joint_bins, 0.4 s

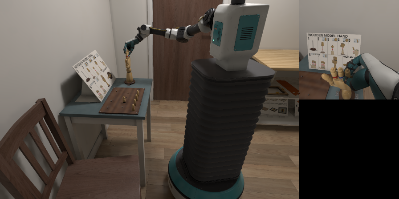R joints 21 63 70 88 -56 11, 513 -575 972, 26 54 -80, 91 -40 2, 10, tips 16 34 124, 25 57 125, 6 59 125, -10 43 56, -22 42 51. Torso joints 357. Base. Camera 537 874 1366, -11 -86 -50, -99 14 -2

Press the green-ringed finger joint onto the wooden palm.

128 131 129 129 127 130 0 127 128 128 128 127 127 128 128 128 128 128 128 128 128 128 128 128 128 128
